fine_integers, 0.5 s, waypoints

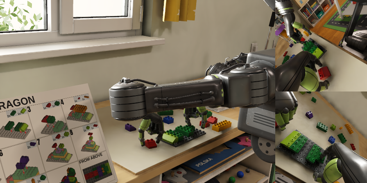R 342 -3 57, -17 -1 -99, 99 2 -17, 29, tips 15 16 124, 15 76 125, 6 43 73, -10 41 64, -22 39 57. L 385 200 28, 1 0 -100, 26 97 0, 29, tips 15 -16 124, 15 -77 126, 6 -43 74, -10 -40 66, -21 -39 60. Base. Camera -398 1085 558, 67 -69 -28, -70 -71 6
34249,-340,5719,-21149,-21546,1928,2893,1474,1591,12442,1470,7644,12518,587,4323,7349,-976,4135,6364,-2158,3901,5728,38476,19987,2810,4106,31093,-15,2883,1534,-1648,12412,1533,-7717,12556,624,-4344,7432,-1007,-4037,6637,-2121,-3910,5989,0,0,0

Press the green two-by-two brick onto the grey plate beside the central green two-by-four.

34112,-401,3864,-21130,-21531,1989,2987,1479,1570,12437,1475,7802,12536,579,4332,7375,-975,4021,6563,-2062,3900,5971,38427,19963,2858,4110,31089,-15,2897,1545,-1631,12413,1527,-7737,12557,623,-4386,7417,-1001,-3999,6625,-2088,-3912,6000,-2,0,0
